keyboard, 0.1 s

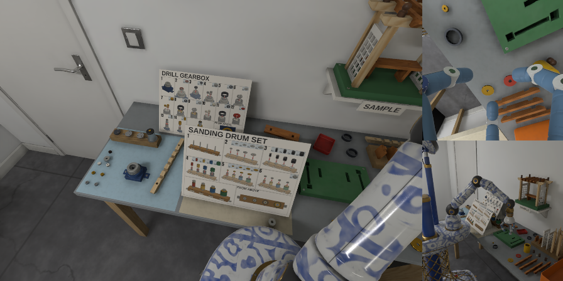R 609 606 265, 0 100 0, 92 -1 39, 58, tips 0 -37 138, 32 18 138, -32 18 139. Base. Camera 780, 0 78 63, 100 0 0

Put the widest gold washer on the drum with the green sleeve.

> d17 f9 s14 e2
